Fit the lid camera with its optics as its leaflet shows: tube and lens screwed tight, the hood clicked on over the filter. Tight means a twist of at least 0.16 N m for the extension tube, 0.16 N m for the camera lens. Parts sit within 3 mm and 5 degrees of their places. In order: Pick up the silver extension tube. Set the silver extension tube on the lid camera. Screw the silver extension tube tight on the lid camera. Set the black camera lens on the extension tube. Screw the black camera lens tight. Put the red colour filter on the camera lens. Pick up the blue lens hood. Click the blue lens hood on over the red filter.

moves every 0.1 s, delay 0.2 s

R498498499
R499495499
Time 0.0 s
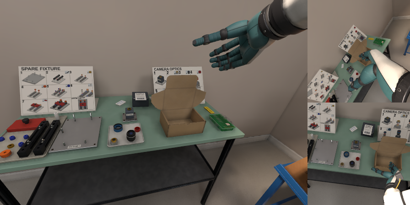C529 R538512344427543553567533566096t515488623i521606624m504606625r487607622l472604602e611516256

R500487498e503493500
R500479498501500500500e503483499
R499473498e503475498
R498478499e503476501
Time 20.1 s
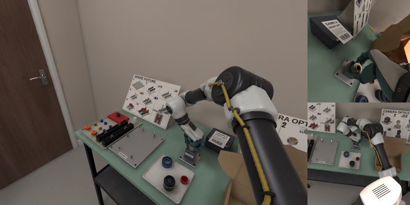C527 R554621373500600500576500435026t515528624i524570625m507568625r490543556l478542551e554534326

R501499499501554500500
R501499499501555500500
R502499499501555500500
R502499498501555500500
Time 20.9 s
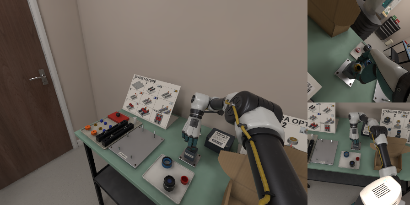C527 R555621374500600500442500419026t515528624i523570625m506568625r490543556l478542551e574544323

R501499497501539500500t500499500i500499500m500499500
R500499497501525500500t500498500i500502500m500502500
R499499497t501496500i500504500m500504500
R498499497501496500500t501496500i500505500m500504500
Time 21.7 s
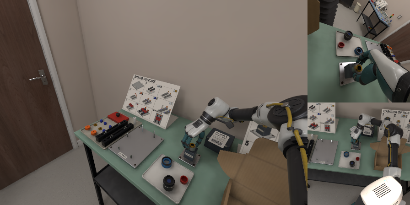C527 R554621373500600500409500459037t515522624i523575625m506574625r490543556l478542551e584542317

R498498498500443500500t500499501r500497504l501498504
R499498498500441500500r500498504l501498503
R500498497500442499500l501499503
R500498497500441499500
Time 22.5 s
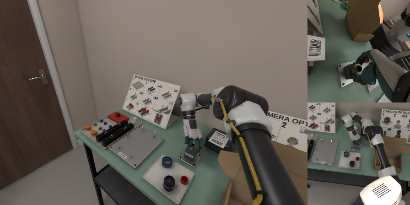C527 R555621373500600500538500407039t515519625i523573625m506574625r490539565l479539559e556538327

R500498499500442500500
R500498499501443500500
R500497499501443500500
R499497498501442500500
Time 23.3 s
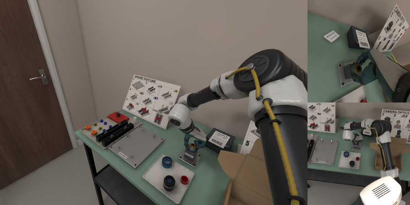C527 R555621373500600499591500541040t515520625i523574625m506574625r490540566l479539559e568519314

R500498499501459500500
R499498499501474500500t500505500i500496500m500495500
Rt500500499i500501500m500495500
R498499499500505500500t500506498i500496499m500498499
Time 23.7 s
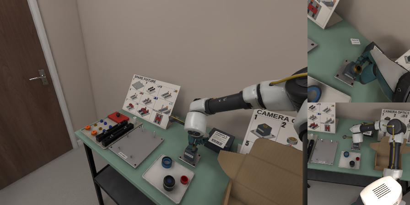C527 R554621373500600500548500588031t515523625i524568626m506570625r490540566l479539559e591527305

R498499499500518500500t501518495i499489497m500494497r500500497l500501498
R499498499500531500500t502523494i498487497m499491496l501500497
R500498499500544500500i498488497r500500497l501500497
R500498499500553499500t505520494r500500497l501501498
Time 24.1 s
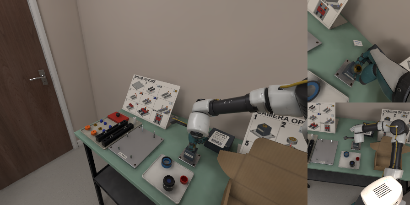C527 R554621373500600500556500583027t513526624i524568625m506568624r490540564l479539558e581522309

R500498499500557499500t505522493i498487496r500500497l500500498
R500498499500557500500t505525492i498486496m500491497r500500497l500500498
R500498499500557501500t505527491i498484495m500489496r500500497l500500498
R501498499500557501500t505529490l500501498
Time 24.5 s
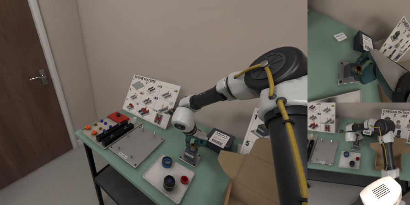C527 R555621373501600500597499526026t514526624i524567625m505567624r490540561l479540555e561520318

R501498499500557500500t505528490r500501497l500501498
R501498499500556500500l500501498
R501498499500557500500t506526492i498486496m500490497
R501498499500557501500t506524493m500491497r499501499l500501499
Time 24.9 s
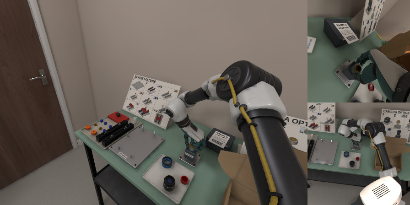C527 R555621373501600500587499450026t513526624i524567625m505567624r491541557l479540552e554531324

R501498499500556501500t506523493i498486496
R501498499501557501500t505521494i498487496m500492497r499502499
R502498498501557500500t505519494i498488496m500493497
R502498498501557500500t504518495m500493498
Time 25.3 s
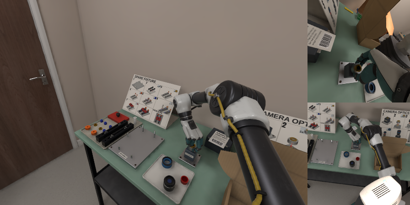C527 R554621373501600499527499404026t514526624i524568626m506567624r490542556l478542551e558542327

R502498498501557501500t504519495
R502498498501557501500t504523493i498486496m500492497
R502498498501558501500t505524492
R501498497500552501500t503512497i499493498m500496498
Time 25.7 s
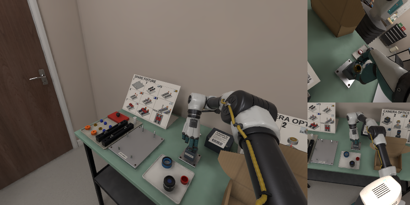C527 R554621373501600500452500412026t515526624i524567625m506566624r490543556l478542551e571544324

R501498497500542501500t501500500i499500500m500499500
R500498497500527501500t501498500i500502500m500502500
R500498497501513500500t501496500i500504500m500504500
Rt501495500i500506500m500506500r500499502l500499501
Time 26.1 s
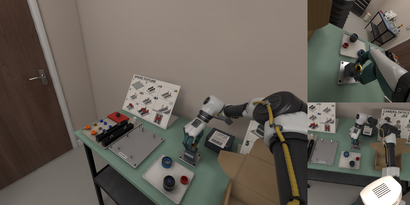C527 R554621373500600499409500459028t514524624i524568625m506567624r490543556l478542551e586542315

Rt501496500i500504500r501497503l501497503
Rt501498500m500503501r500498506l501498505
Rr500499504l500499503
Rl500500502
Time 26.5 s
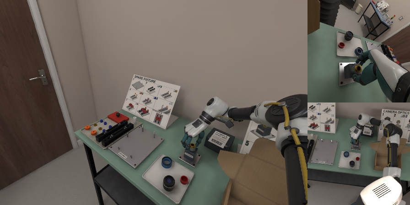C527 R554621373500600500406500465039t515519624i524574625m506573625r490541558l478539553e588542314

Rr500500502l500500502
R501498497
Rr500500502l501500502
Rm501500500r500500502l501500502
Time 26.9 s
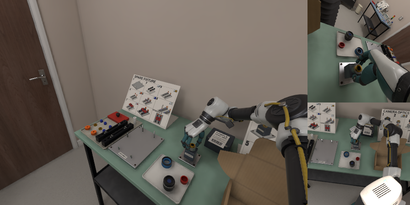C527 R554621373500600500406500465040t515519624i524574625m506574625r490540563l478539557e588543314

Rr500500502
Rr500500502l500500501
Rl500500501
R499498498500499500500
R500498498500496500500
R500498498500487500500
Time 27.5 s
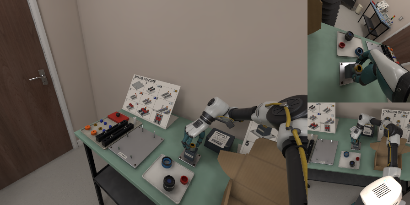C527 R555621373500600500407500465040t515519624i524574625m507574625r490540566l479539560e588543314

R500498499500477500500
R499498499500462500500
R499498499500451500500
R498498498500445500500
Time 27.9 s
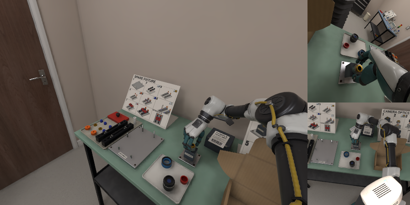C527 R555621373500600500421500438040t515519624i524574625m507574625r490540566l479539560e579543320

R499498498500444499500
R499498497500443499500
R500498497500444499500
R500497498500443500500
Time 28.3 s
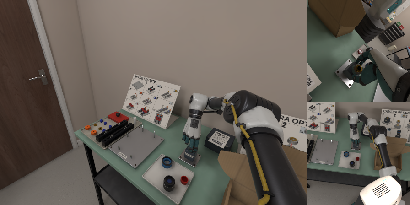C527 R555621373500600500486500401040t515519624i524574625m507574625r490540566l479539560e563544326

R500497498500443500500
R500497498500443499500
R500498498501444499500
R500497499501444500500
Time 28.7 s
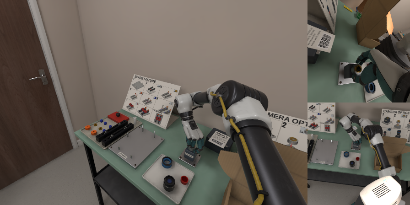C527 R555621373500600500560500420040t515519624i524574625m507574625r490540566l479539560e556535326

R500497499500444500500
R500497499500444499500
R500498499500444499500
R500498498500444500500
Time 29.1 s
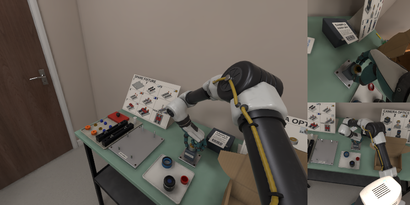C527 R555621373500600500599500485040t515519624i524574625m507574625r490540566l479539560e557524321

R500498498500444500500
R499498498501444500500
R499498499501447500500t500506500i499495500m500495500
R499498499501455500500t500510500
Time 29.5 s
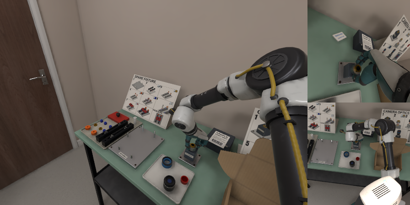C527 R555621373500600499581500559040t515519624i524574625m507574625r490540566l479539560e573519313

R500499499501466500500t500504500i500495500m500495500
R500499499500482500500t500498500i501500500m500495500
R500499499500497500500t500505499i500497499m499497499
R499498499500512499500t501518496i499491498m499493497r500500497l500500498
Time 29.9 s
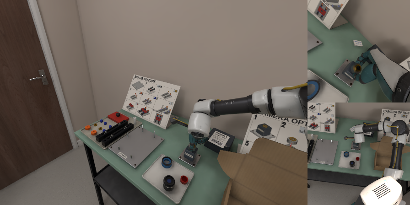C527 R555621373499600500544500590031t515523624i524570626m507568625r490540566l479539560e593529305

R498498499500524499500t502527491i498487496m499489495l501500497
R498498499500539500500t502520494i498489497m500492497r500500497
R499498500500549500500t503520494i498488497m500491497r500500497l501501497
R500498500500555500500t504523493i498487497m500489496r500500497
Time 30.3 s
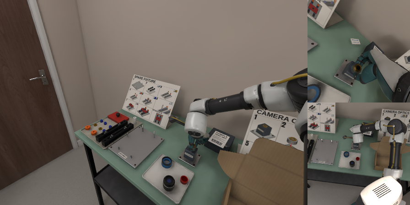C527 R555621373500600500568500574026t514527624i524569625m506567624r490540563l479539557e579521310

R500498500500557500500t505526491i498485496m500488496r500500497l500500498
R501498500501558500500t505529489m500487495r500501497l500500498
R501498500500558500500t505528490m500488495l500500498
R501498500500557500500t505527491i498487496m500489496r500501497l500501498
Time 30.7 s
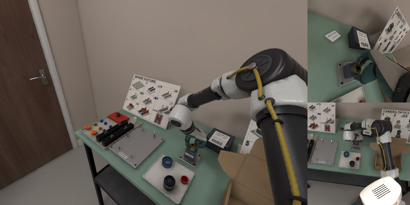C527 R555621373500600500600500507026t513526624i524567625m506566625r490540559l479540554e560521319

R501498500500557500500t506526491m500490496l500501498
R502498500501557500500t506525492i498489497m500491496r500501498
R502498499501558501500t507522493i498490497m500492497l500501499
R502498499501557501500t507521494r499501499
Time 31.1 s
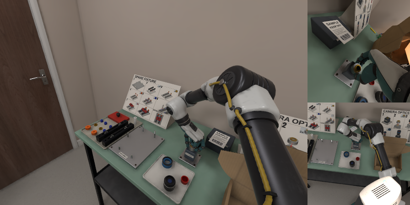C527 R555621373501600500575499434026t512526624i524567625m506566625r490542557l478541552e555532325

R503498499500557500500t507520495i498491498m500493498r499501499
R503498499500557500500
R503498498500557500500r500501500
R503498497501557500500t506519495
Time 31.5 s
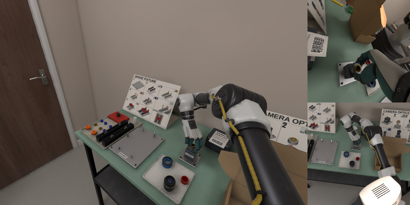C527 R554621373501600500508499400026t513526624i524568625m506566625r490543556l478542551e560543327

R504498497501558500500
R504498497501558501500t506518495i499491498m500494498
R503498496500556501500t505514496i499493498m500495498
R503498496500547501500t502505499i500498499m500498499
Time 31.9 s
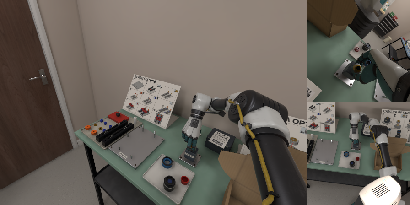C527 R555621373501600500436501423026t513526624i524568626m506566625r490543556l478542551e574543322

R502498496500535500500t500499500i500501500m500501500
R501498496500518500500t501496500i500503500m500502500
R501498496500504500500t502495500i500504500m500504500
R500498498500489501500t503495500i500505500m500505500r500498503l500499504
